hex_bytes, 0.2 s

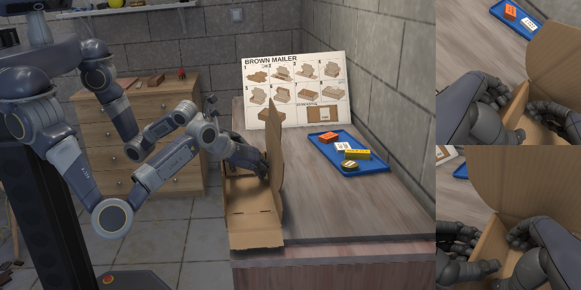R 43 517 959, 1 86 50, 100 1 -5, 63, tips 14 7 125, 20 86 125, 4 85 125, -12 86 121, -28 88 109. L 37 499 998, 44 53 -72, -68 -33 -65, 50, tips 17 -13 125, 21 -80 126, 4 -76 126, -12 -71 122, -28 -73 109. Base. Camera 1390, -4 41 91, 100 9 0

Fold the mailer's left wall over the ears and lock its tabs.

80080080080080080059B8008008008008008008008008008008008008008008008057ED7894F87BC7D35257F38138008017B17F38007C78018007A58018007A2800800800800
